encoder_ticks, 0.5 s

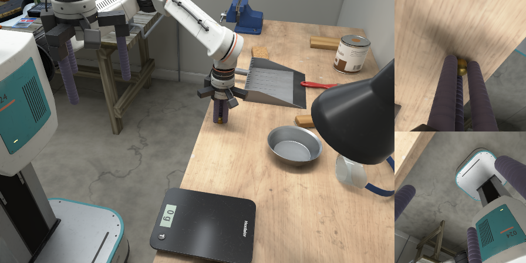R joints 153 35 71 101 98 126 -162, 423 -99 317, 0 0 -100, 0 -100 0, 116. L joints 120 43 61 94 -40 -97 25, 632 230 17, 0 0 -100, -75 -66 0, 17. Torso joints 603. Camera 743 -582 644, -17 75 -64, 97 23 1
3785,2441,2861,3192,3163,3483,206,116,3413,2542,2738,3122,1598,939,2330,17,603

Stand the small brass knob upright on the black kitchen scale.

3785,2442,2861,3193,3163,3483,206,116,3424,2538,2736,3117,1613,929,2331,11,603
